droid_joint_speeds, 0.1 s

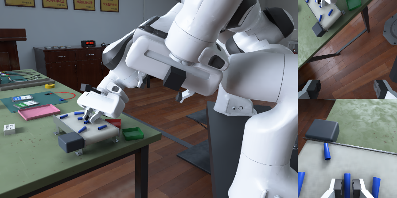R joints 59 49 -14 86 109 18 69, 605 203 79, 34 70 -63, 90 -44 0, 15. L joints -79 -88 38 174 68 101 31, 317 420 262, 42 -28 -86, -90 -26 -35, 80. Camera 246 930 402, 18 -94 -30, -98 -20 2

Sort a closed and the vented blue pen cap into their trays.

[0.00, 0.00, 0.00, 0.00, 0.00, 0.00, 0.00, 0.99, 0.00, 0.00, 0.00, 0.00, 0.00, 0.00, 0.00, 0.00]
